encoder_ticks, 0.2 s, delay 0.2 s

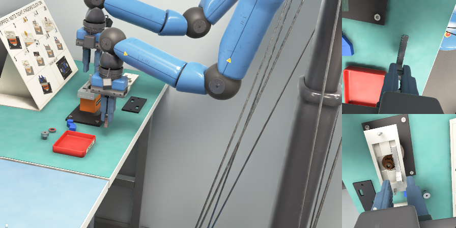R joints -21 30 77 0 -107 -68, 572 -25 1005, 0 0 -100, 100 -1 0, 25. L joints -11 7 97 0 -104 -79, 468 138 928, 0 0 -100, -100 1 0, 8. Torso joints 805. Base. Camera 119 1462 1541, 11 -91 -39, -98 -17 12
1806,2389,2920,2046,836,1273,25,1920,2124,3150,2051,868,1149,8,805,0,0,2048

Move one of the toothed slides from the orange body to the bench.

1807,2388,2921,2047,836,1272,25,1927,2111,3118,2049,915,1141,0,805,0,0,2048
